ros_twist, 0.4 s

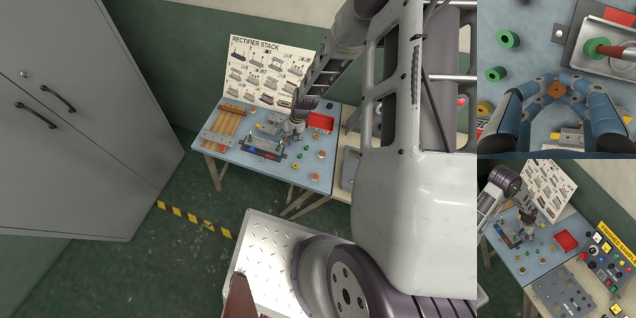R 704 132 844, 0 0 -100, -21 98 0, 6, tips 19 -11 145, 18 11 145, -18 10 145, -18 -11 145. Camera 187 210 1502, 46 15 -88, 31 -95 0

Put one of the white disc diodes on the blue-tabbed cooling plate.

twist: {linear: {x: -0.018, y: 0.022, z: 0.171}, angular: {x: 0.00, y: -0.01, z: -0.15}}
gripper: {position: 0.000}
thumb: {thumb_x: -0.001, thumb_y: 0.005, thumb_z: -0.002}
index: {index_x: 0.000, index_y: -0.008, index_z: -0.003}
middle: {middle_x: 0.000, middle_y: -0.006, middle_z: -0.003}
ring: {ring_x: 0.000, ring_y: 0.006, ring_z: -0.001}
